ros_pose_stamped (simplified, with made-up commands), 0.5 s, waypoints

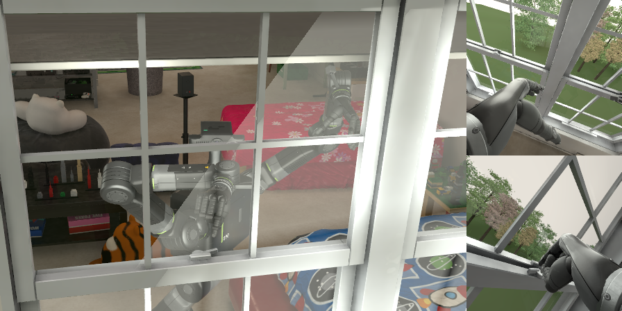R 305 -483 1467, 25 -70 -67, 23 -63 74, 0, tips 21 44 80, 17 48 124, 6 44 74, -10 40 66, -22 38 60. L 385 52 1569, -17 -72 -67, -98 20 3, 96, tips 15 12 123, 21 -106 124, 4 -106 125, -13 -107 122, -28 -104 102. Camera 981 -1543 2209, -47 79 -39, 85 52 3
right_pose: {position: {x: 0.3047, y: -0.4829, z: 1.4672}, orientation: {x: 0.900, y: 0.157, z: 0.070, w: 0.401}}
right_gripper: {position: 0.0000}
right_thumb: {thumb_x: 0.0210, thumb_y: 0.0444, thumb_z: 0.0803}
right_index: {index_x: 0.0172, index_y: 0.0476, index_z: 0.1244}
right_middle: {middle_x: 0.0061, middle_y: 0.0438, middle_z: 0.0742}
right_ring: {ring_x: -0.0100, ring_y: 0.0399, ring_z: 0.0665}
right_little: {little_x: -0.0220, little_y: 0.0384, little_z: 0.0597}
left_pose: {position: {x: 0.3848, y: 0.0523, z: 1.5685}, orientation: {x: 0.581, y: -0.705, z: 0.247, w: 0.323}}
left_gripper: {position: 0.0960}
left_thumb: {thumb_x: 0.0150, thumb_y: 0.0119, thumb_z: 0.1231}
left_index: {index_x: 0.0211, index_y: -0.1056, index_z: 0.1242}
left_middle: {middle_x: 0.0040, middle_y: -0.1062, middle_z: 0.1253}
left_ring: {ring_x: -0.0126, ring_y: -0.1069, ring_z: 0.1215}
left_little: {little_x: -0.0282, little_y: -0.1044, little_z: 0.1022}

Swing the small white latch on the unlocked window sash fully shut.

right_pose: {position: {x: 0.3267, y: -0.5070, z: 1.4312}, orientation: {x: 0.900, y: 0.157, z: 0.072, w: 0.401}}
right_thumb: {thumb_x: 0.0209, thumb_y: 0.0444, thumb_z: 0.0803}
right_index: {index_x: 0.0169, index_y: 0.0479, index_z: 0.1248}
right_middle: {middle_x: 0.0060, middle_y: 0.0434, middle_z: 0.0754}
right_ring: {ring_x: -0.0098, ring_y: 0.0397, ring_z: 0.0670}
left_pose: {position: {x: 0.3859, y: 0.0516, z: 1.5677}, orientation: {x: 0.581, y: -0.704, z: 0.247, w: 0.324}}
